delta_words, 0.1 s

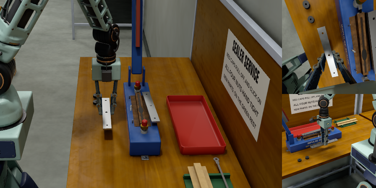R -91 736 1261, 1 100 0, 99 -1 10, 27. Base. Camera 806, 2 47 88, 100 -4 0

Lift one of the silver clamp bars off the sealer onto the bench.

R left 17 down 14 near 1 tipaway 0 close 27
